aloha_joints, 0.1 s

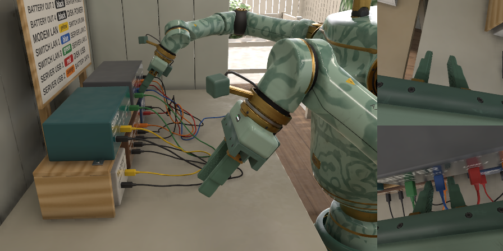R joints 113 48 -102 95 -129 73 -148, 657 -269 991, 57 2 -82, 1 -100 -1, 27. L joints 34 73 3 127 107 -112 71, 481 402 1042, 58 0 -81, 1 -100 0, 29. Torso joints 258. Base. Camera 507 859 1324, 0 -92 -39, -100 1 -2
[0.596, 1.273, 0.045, 2.209, 1.862, -1.949, 1.235, 0.26, 1.968, 0.844, -1.777, 1.650, -2.260, 1.278, -2.586, 0.24, 0.258, 0.000, 0.000, 0.000]

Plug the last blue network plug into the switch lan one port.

[0.591, 1.274, 0.050, 2.211, 1.863, -1.948, 1.235, 0.26, 1.992, 0.866, -1.777, 1.695, -2.264, 1.304, -2.578, 0.24, 0.258, 0.000, 0.000, -0.001]
